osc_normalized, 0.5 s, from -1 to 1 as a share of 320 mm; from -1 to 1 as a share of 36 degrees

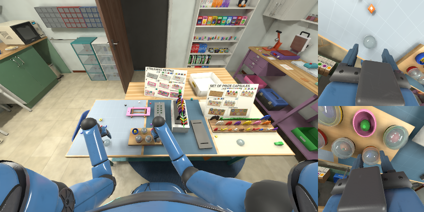R 452 2 873, 1 0 -100, 50 -87 0, 51. L 436 396 898, 7 4 -100, 44 -90 0, 72. Base. Head 0 49. Camera 106 -1 1631, 66 0 -75, 0 -100 0

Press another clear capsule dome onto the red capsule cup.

[-0.001, -0.001, 0.008, 0.000, 0.000, 0.000, 0.07, 0.000, 0.000, 0.000, 0.000, 0.000, 0.000, -0.54, 0.000, 0.000, 0.000, 0.000, 0.000]
